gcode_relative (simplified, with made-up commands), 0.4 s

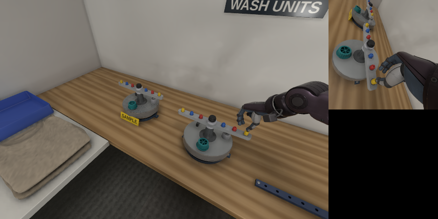R 579 -7 174, 0 0 -100, 64 77 0, 18, tips 12 24 104, 20 55 105, 5 55 105, -8 34 55, -18 33 50. Base. Camera 125 43 539, 66 40 -63, 52 -85 0

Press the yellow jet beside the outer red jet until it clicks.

G91 G1 X-0.2 Y-2.8 Z-12.3 A0.0 B0.0 C0.0 S18.3
